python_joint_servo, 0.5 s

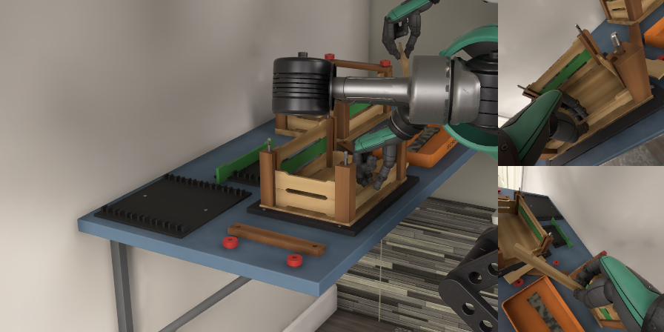R joints 122 96 -90 124 97 -71 5, 435 -329 237, -1 1 -100, 91 42 -1, 2, tips 14 37 124, 23 54 125, 6 55 125, -10 39 58, -22 42 51. L joints 102 22 -109 134 42 -96 116, 356 -5 46, 4 4 -100, -100 0 -4, 2, tips 15 -37 124, 24 -54 125, 6 -54 126, -9 -38 59, -21 -40 55. Torso joints 193. Base. Camera -284 1435 667, 51 -79 -35, -84 -54 -3
right.servo_j([2.122, 1.673, -1.574, 2.159, 1.698, -1.247, 0.088])
right.gripper.move(0.002)
right.move_thumb(0.014, 0.037, 0.124)
right.move_index(0.023, 0.054, 0.125)
right.move_middle(0.006, 0.055, 0.125)
right.move_ring(-0.010, 0.039, 0.058)
right.move_little(-0.022, 0.042, 0.051)
left.servo_j([1.773, 0.382, -1.898, 2.346, 0.741, -1.669, 2.018])
left.gripper.move(0.002)
left.move_thumb(0.015, -0.037, 0.124)
left.move_index(0.024, -0.054, 0.125)
left.move_middle(0.006, -0.054, 0.126)
left.move_ring(-0.009, -0.038, 0.059)
left.move_little(-0.021, -0.040, 0.055)
torso.move(0.193)
base.move(0.000, 0.000, 0.000)

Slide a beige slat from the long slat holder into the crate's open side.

right.gripper.move(0.000)
right.move_thumb(0.015, 0.053, 0.119)
right.move_index(0.022, 0.046, 0.121)
right.move_middle(0.005, 0.046, 0.121)
left.servo_j([1.782, 0.388, -1.880, 2.355, 0.760, -1.675, 2.010])
left.gripper.move(0.011)
left.move_thumb(0.015, -0.031, 0.125)
left.move_index(0.025, -0.060, 0.126)
left.move_middle(0.007, -0.061, 0.126)
left.move_little(-0.020, -0.040, 0.055)
